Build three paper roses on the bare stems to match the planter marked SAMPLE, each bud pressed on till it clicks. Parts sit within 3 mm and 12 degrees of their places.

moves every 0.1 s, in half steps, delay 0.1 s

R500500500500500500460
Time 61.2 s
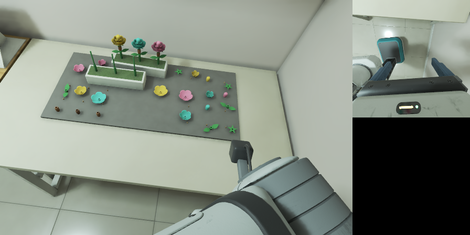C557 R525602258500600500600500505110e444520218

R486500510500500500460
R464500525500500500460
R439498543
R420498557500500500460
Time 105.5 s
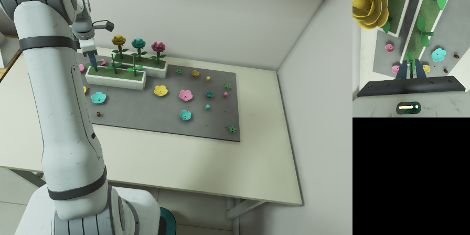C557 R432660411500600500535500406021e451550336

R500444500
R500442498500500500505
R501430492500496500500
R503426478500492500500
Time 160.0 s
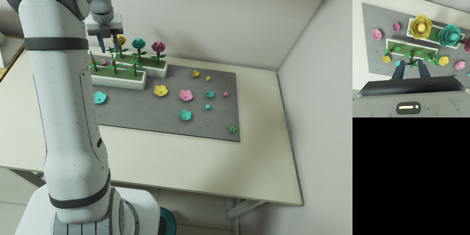C557 R451642410500600500598500520036e461540328

R500510500
R500512500
R500512500
R500512498
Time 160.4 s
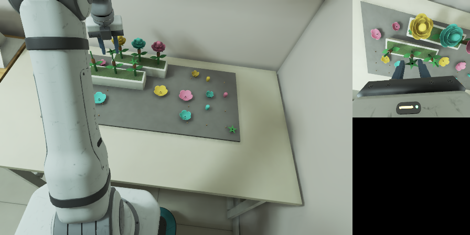C557 R451644410500600500598500521036e461540328

R500512500
R500512500
R500510500
R500510500
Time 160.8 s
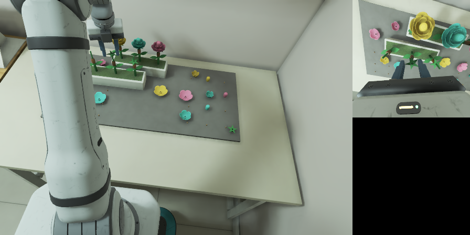C557 R451646410500600500598500521036e461541329

R500512500
R500512500
R500512500
R500512500
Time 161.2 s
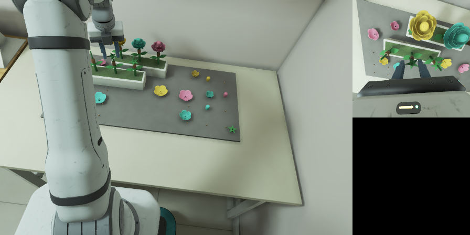C557 R451649410500600500598500521036e461542330

R500512500
R500512500
R500512500
R500510500
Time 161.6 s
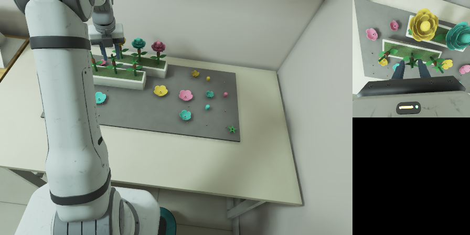C557 R451651410500600500598500521036e461543331

R500506500
R500504500500500500510
hold
hold
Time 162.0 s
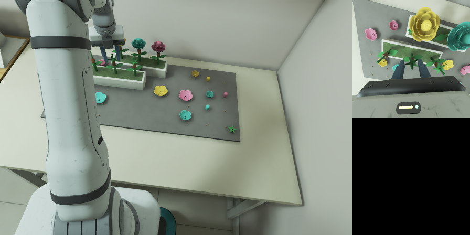C557 R451653410500600500598500521041e461543332

hold
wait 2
R500478498
R503454496500500500504
R517436493
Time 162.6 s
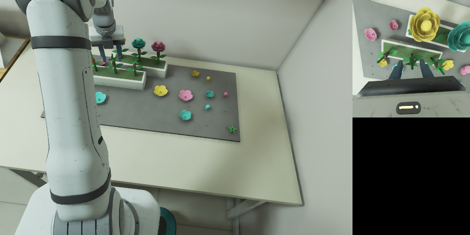C557 R451652410500600500598500521046e461543331

R537436483500502500500
R567452470
R594474458
R609494452
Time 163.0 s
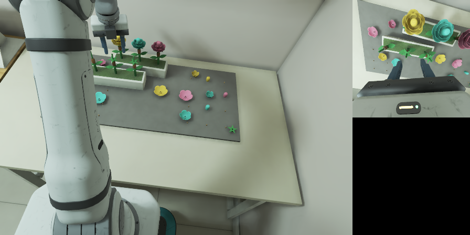C557 R458640406500600500598500520050e464537324

R611504450500502500500
R609510450
R609512450
R609516452498502498500
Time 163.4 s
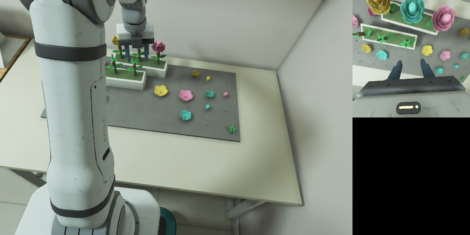C557 R479640397499600500598501519050e473532317

R609518452
R609520452
R609522452500502500500
R607522452500504500500
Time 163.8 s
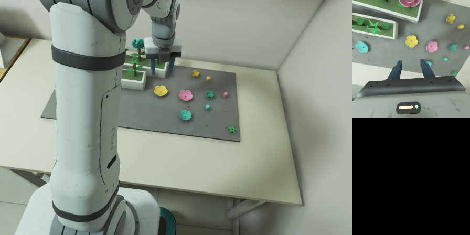C557 R501643387500600500598500519050e482531313

R607524452
R607526452
R607530452500502498500
R606530454
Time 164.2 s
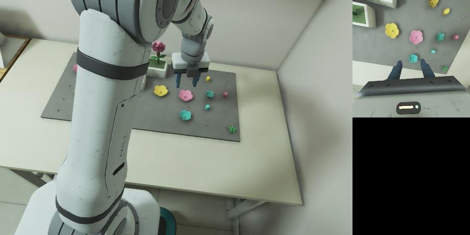C557 R523648377499600500599501517050e491532311

R606532454500502498500
R604534453498502500500
R604538453
R602542455500502498500
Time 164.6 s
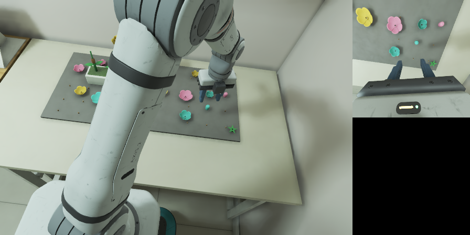C557 R544655368499600500599501516050e502535311

R600548457500502498500
R589552461
R574554469
R545548481500502498500
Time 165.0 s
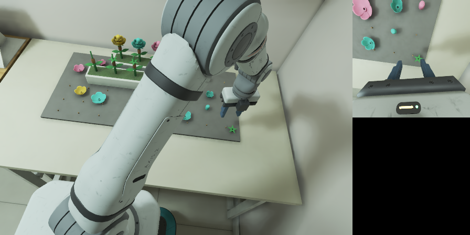C557 R564664359499600500599501514050e515542311

R522538489
R507522497
hold
hold
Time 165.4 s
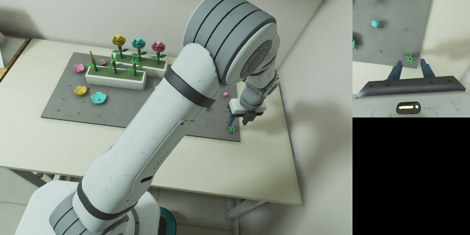C557 R570672356500600500599500514050e521547312

hold
hold
hold
hold
R498514498
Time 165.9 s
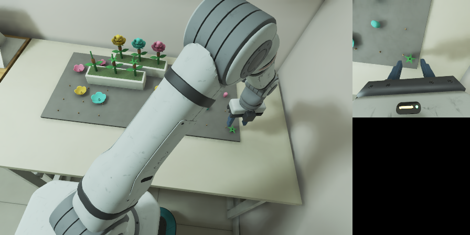C557 R570672356500600500599500514050e521547313

R499530496
R499540496
R498538498500500500497
R498530498
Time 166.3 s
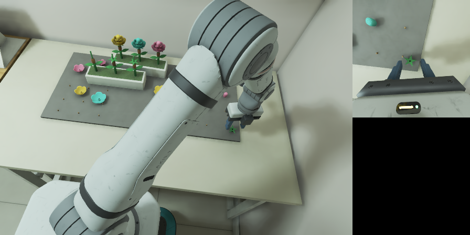C557 R570678356500600500599500514050e523549314

R500520500500500500497
R500510500
hold
hold
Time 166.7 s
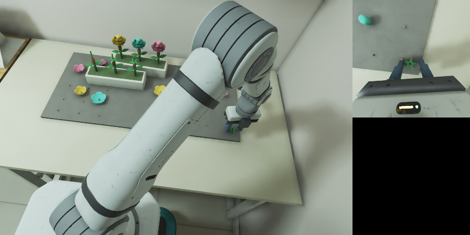C557 R570682356500600500599500514044e525552315

R500500500500500500497
R500500500500500500496
R500500500500500500497
hold
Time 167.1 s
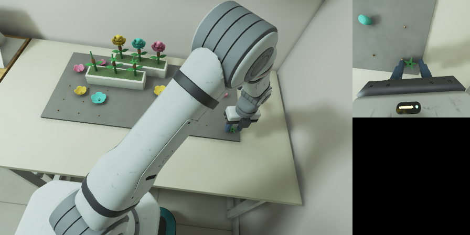C557 R570682356500600500599500514038e525552316

R500498500500500500497
hold
R500500500500500500497
hold
hold
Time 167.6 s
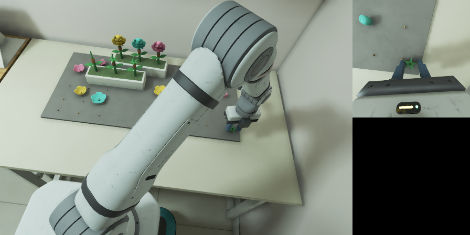C557 R570682356500600500599500514036e525552315

hold
R496476499500502500500
R489454504
R461434514500504500500
R433432526500506500500
